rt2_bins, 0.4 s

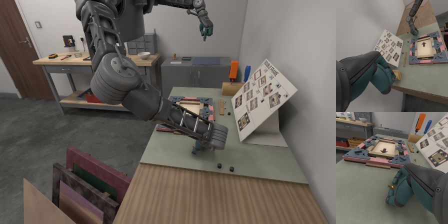R 378 -272 848, -40 8 -91, 22 98 -1, 10, tips 18 29 106, 18 65 108, 6 43 74, -10 40 66. L 380 401 1193, 0 0 -100, -58 82 0, 0, tips 21 -44 80, 17 -48 125, 6 -44 75, -10 -40 66. Base. Camera 402 -859 1392, -20 83 -52, 98 20 -5

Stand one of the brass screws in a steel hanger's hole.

0 128 128 128 128 128 128 249 127 131 128 129 123 128 128 128 128 128 128 128 128 128 128 128 128 128 255 128 128 128 128 128 128 128 128 128 128 128 128 128 128 128
